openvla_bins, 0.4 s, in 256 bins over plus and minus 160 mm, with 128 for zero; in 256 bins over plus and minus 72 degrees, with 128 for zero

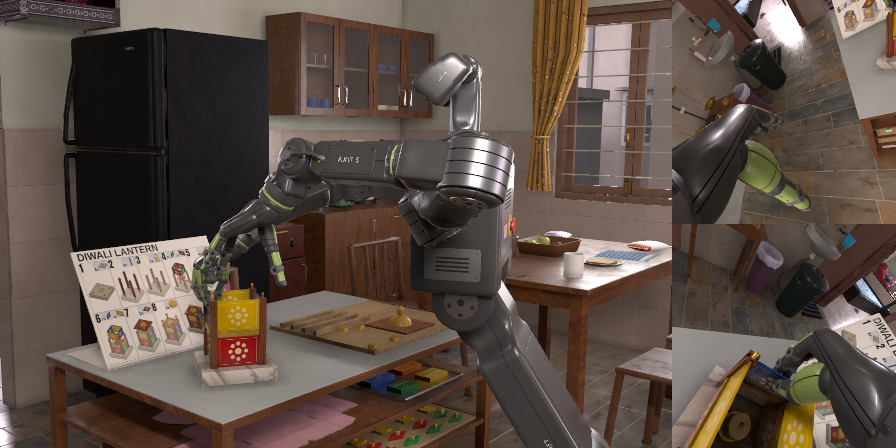R -289 173 1769, -7 99 11, -96 -4 -27, 0, tips 15 38 125, 24 52 126, 7 53 126, -10 41 60, -21 40 54. L -147 88 1284, -1 99 13, 95 5 -31, 96, tips 15 12 123, 21 -106 124, 4 -106 125, -13 -107 122, -28 -104 102. Base. Camera 574, 1 -99 -12

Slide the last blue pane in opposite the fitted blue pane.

128 123 128 128 128 128 38 128 117 128 128 139 129 128 138 128 128 128 129 128 128 129 128 128 128 128 128 128 255 128 128 128 128 128 128 128 128 128 128 128 128 128 128 128 128 128 128
